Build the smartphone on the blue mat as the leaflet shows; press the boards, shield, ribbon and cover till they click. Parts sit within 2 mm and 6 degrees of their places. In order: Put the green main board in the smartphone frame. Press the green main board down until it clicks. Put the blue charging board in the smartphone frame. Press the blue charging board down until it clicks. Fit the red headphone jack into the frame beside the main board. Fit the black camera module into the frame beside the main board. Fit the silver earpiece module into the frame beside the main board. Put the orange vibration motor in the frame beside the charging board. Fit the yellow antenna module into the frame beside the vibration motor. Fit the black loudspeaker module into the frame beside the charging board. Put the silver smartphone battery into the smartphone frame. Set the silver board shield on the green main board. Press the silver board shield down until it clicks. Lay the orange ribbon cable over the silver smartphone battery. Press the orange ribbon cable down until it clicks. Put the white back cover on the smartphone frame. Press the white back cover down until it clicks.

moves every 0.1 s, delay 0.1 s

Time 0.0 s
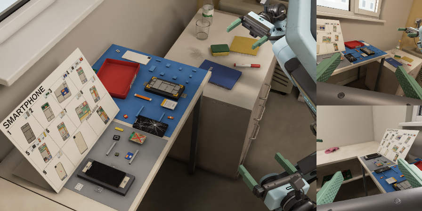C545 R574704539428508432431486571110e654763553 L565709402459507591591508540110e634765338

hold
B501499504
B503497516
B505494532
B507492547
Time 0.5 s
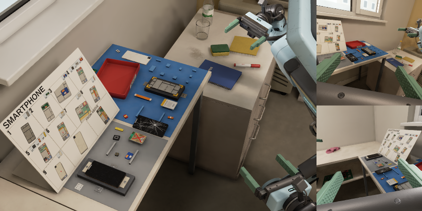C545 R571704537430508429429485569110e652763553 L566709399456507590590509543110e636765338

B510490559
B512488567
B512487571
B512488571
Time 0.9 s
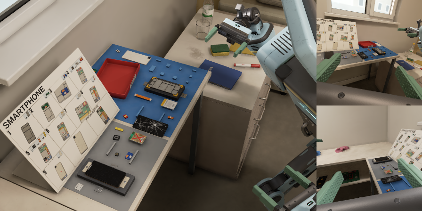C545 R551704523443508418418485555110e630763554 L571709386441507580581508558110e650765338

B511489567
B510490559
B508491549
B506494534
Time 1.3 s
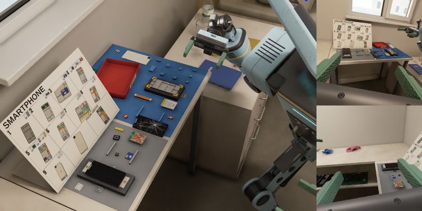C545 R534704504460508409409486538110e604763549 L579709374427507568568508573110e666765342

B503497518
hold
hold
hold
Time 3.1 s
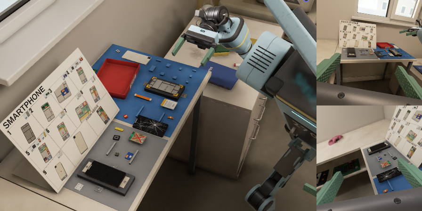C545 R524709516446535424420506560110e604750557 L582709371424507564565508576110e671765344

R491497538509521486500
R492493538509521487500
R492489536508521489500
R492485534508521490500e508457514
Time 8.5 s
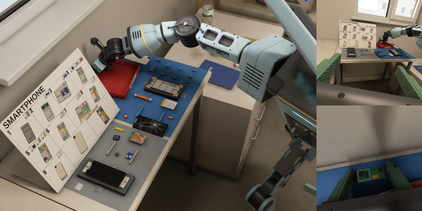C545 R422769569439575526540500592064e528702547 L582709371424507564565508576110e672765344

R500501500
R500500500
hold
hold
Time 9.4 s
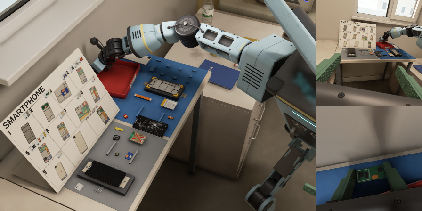C545 R422769569440576526540500592056e528702547 L582709371424507564565508576110e672765344

R500498500
R501490500
R503482498
R512476494
R523475491
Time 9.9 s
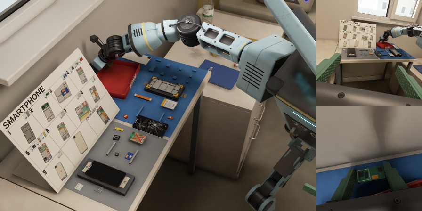C545 R422765569440576526540500592056e530702550 L582709371424507564565508576110e672765344

R536482488
R545493484
R550499483499501500500
R550500482
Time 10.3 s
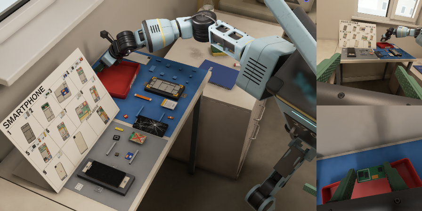C545 R437758564440575527540500592056e546707562 L582709371424507564565508576110e672765344

R550501482
R550501482
R550501483
R550501483
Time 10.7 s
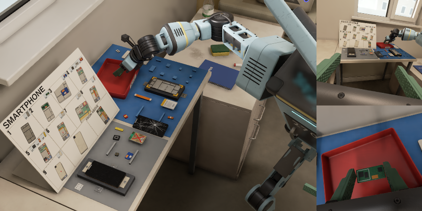C545 R458757557440575527541500591056e564712570 L582709371424507564565508576110e672765344

R550502482
R549502482499501499500
R545502484e533501504
R541503486e530498503
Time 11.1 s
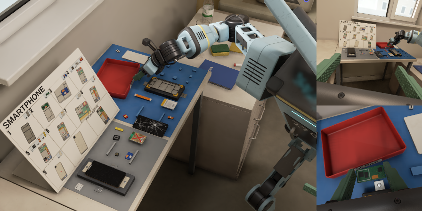C545 R479757550440575527541500591056e580716573 L582709371424507564565508576110e672765344

R533506489
R525508491
R514509495
R506510498
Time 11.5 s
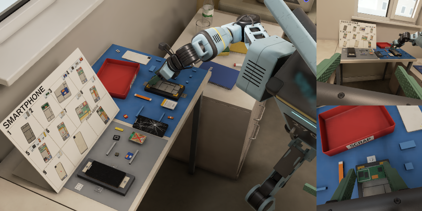C545 R493759546440575527542500591056e591717573 L582709371424507564565508576110e671765343

R502506499
hold
hold
hold
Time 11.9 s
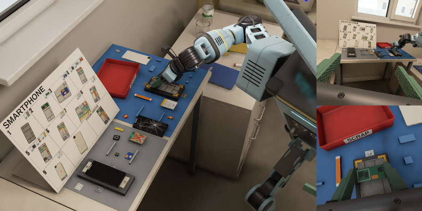C545 R495761545440576527542500591056e592717573 L582709371424507564565508576110e671765343

R499500502
R500501504500501500500
R500503503
R500505501
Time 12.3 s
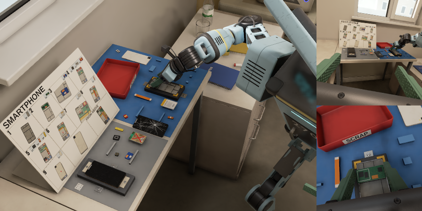C545 R495762546441576528542500591056e592717573 L582709371424507564565508576110e671765343

R500505500
R500503500
hold
R500500500500500500504
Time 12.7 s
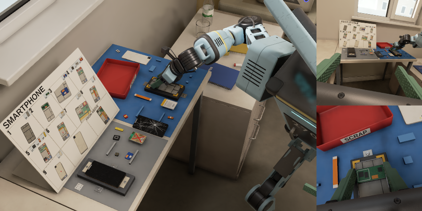C545 R495763546441576528542500591056e592718573 L582709371424507564565508576110e671765343

hold
hold
R500496500
R500493500
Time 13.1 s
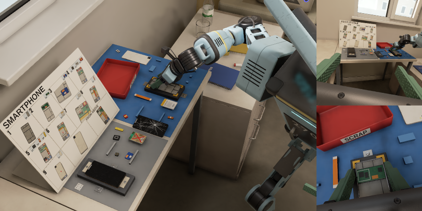C545 R495763546441576528542500591060e592718573 L582709371424507564565508576110e671765343

R500494500
hold
hold
hold
R500500500500500500460
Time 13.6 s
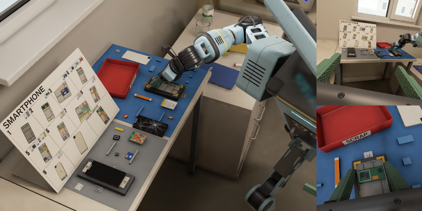C545 R495761546441576528542500591060e592718573 L582709371424507564565508576110e671765343

R500500500500500500460
R500500500500500500460
R500500500500500500463
hold
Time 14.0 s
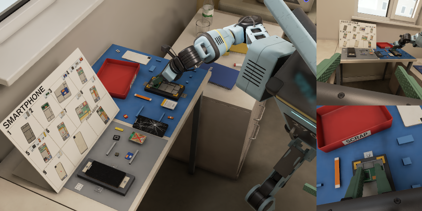C545 R495761546441576528542500591015e592718573 L582709371424507564565508576110e671765343

hold
hold
hold
R500503500
R500507500
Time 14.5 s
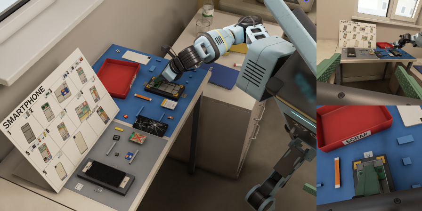C545 R495761546441576528542500591000e592718573 L582709371424507564565508576110e671765343

R500508500e499499500
hold
hold
hold
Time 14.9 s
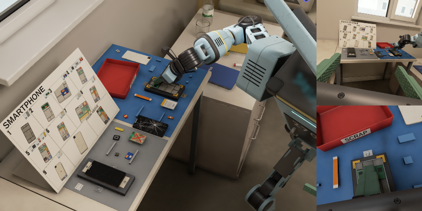C545 R495763546440575528542500591000e592717573 L582709371424507564565508576110e671765343

R501506500
R501510500
R501514500
R502517500
R502517500
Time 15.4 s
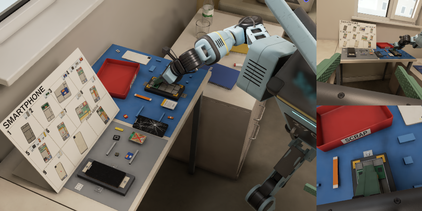C545 R495763546439574529542500591000e593718573 L582709371424506564565508576110e671765344

hold
hold
R501511500
R501506500
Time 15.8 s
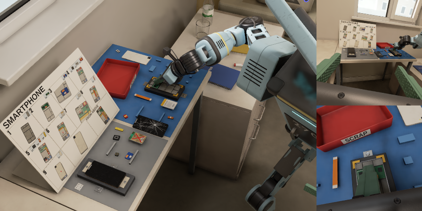C545 R495763546438573529542500591000e593719573 L582709371424506564564508576110e671765344

R501500500
R500494499499499497538
R497487493499500498500e490493502
R495484484499500498500e482493502
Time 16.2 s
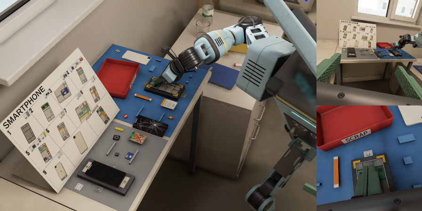C545 R495762546441576528542500591007e593718573 L582709371424507564565508576110e671765343

R491489469498500497500e465496499
R488495457498501495500e448496496
R486499450498501494500e438494491
R485500447497501494500e435489486
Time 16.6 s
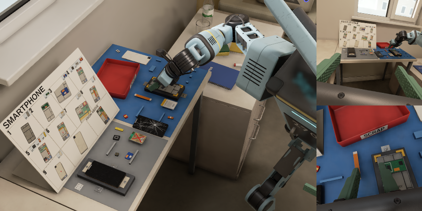C545 R491758531445579526543500590038e578716573 L582709371424507564564508576110e671765344

R485500448497501495500
R486500447497501495500
R486500448497501494500
R485500448498501494500
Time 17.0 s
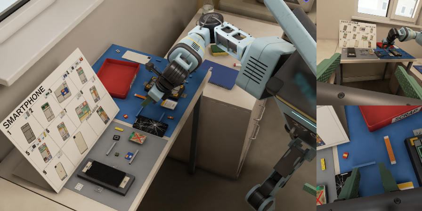C545 R485758508452584524544500590038e551710565 L582709371424507564564508576110e671765343

R485500447498501495500
R485500447497501495500
R485500448496500494500
R485500447497500494500
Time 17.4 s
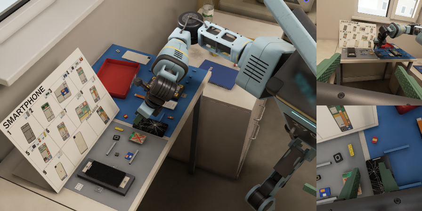C545 R478758485460589521546500589038e529699549 L582709371424507564564508576110e671765343

R485500449497501495500e470483454
R486500450497501496500e475490455
R488503457497500496500
R490506466498500497500
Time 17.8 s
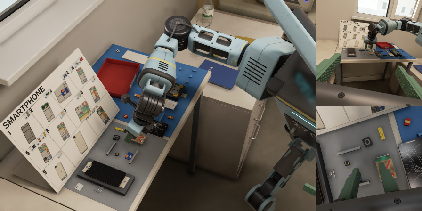C545 R473759463467593518547500588038e515692528 L582709371424507564564508576110e671765343

R494511479499500498500
R497514490499500499500
R499510497
hold
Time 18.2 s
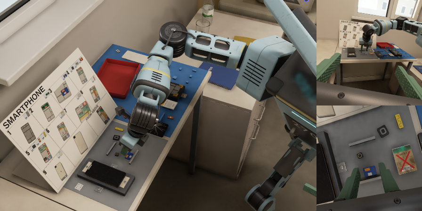C545 R470763455470594516547500588038e511691518 L582709371424507564564508576110e671765343

hold
hold
R500509499
R500518498500499499500
R500519498
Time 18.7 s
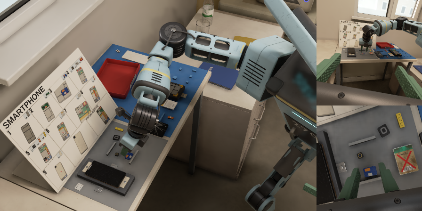C545 R470765455469594516547500588038e511691517 L582709371424507564565508576110e671765343

R500513499
R500507500
hold
hold
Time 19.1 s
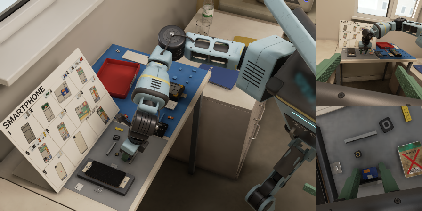C545 R471771454470594516546500589038e510693515 L582709371424507564565508576110e671765343

hold
R500501500
R500500500
hold
R500499500500500500490
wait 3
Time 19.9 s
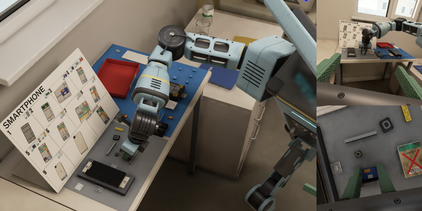C545 R471770454470594516546500589030e510693515 L582709371424507564565508576110e671765343

R500498500
R500489500
R502479503
R508474514500499500500
R515474527
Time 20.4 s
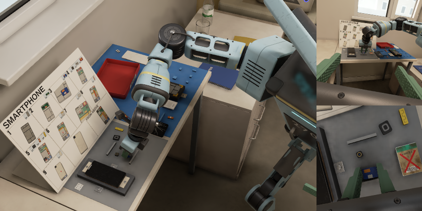C545 R471766455470594516546500589030e511691517 L582709371424507564565508576110e671765343

R521484539e519507545
R525495545e525515551
R526501548500499500500
R527501549
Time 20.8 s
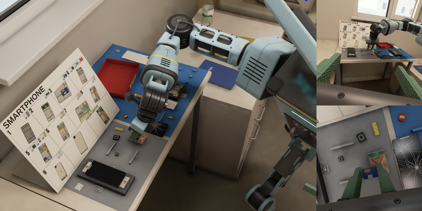C545 R479758470470594515545500589030e519693535 L582709371424507564565508576110e671765344

R527501548
R527501549500500499500
R526500548500499499500
R526500549e555527535
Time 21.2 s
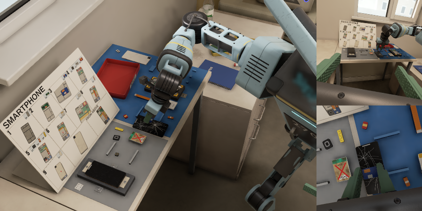C545 R490758491469594515544500590030e536704555 L582709371424507564565508576110e671765344

R526501549e559525530
R526501549e562523525
R526501549500499500500e565519519
R526501549e566513514
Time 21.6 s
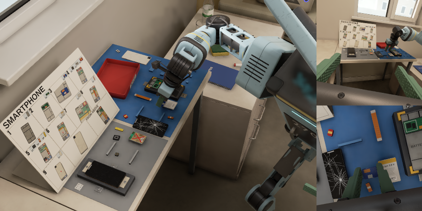C545 R501758513469594514543500590030e561715569 L582709371424507564565508576110e672765344

R525500546e563512508
R522501541e555508503
R518503533
R513505525
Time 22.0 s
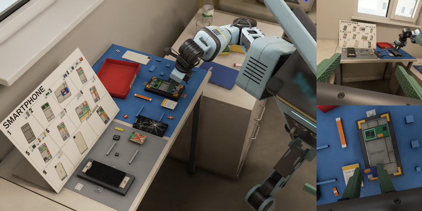C545 R512759533469594514542500591030e588720573 L582709371424507564565508576110e671765344

R508508516
R503508507
R501505502
R500502500
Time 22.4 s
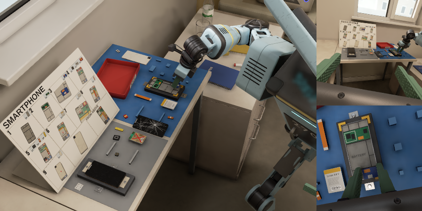C545 R515761540469594514543500591030e598721572 L582709371424507564565508576110e671765343

hold
R500500499500499500500
hold
R500500500
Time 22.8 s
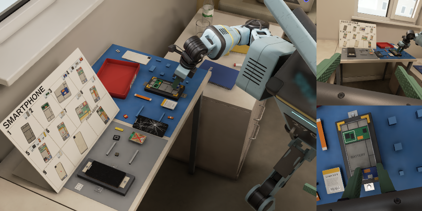C545 R516762540469594514542500591030e598721572 L582709371424507564565508576110e671765343

hold
R500503500
R500506499
R500506499
R500504500
